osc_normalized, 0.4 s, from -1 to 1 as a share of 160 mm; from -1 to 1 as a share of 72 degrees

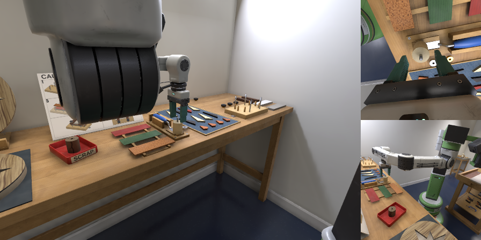R 384 -533 92, 0 0 -100, 80 -60 1, 64. Base. Camera 176 213 367, 24 -91 -35, -97 -26 2

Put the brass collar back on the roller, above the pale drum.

[0.047, -0.153, 0.114, 0.000, 0.000, 0.000, 0.11, 0.000, 0.000, 0.000]
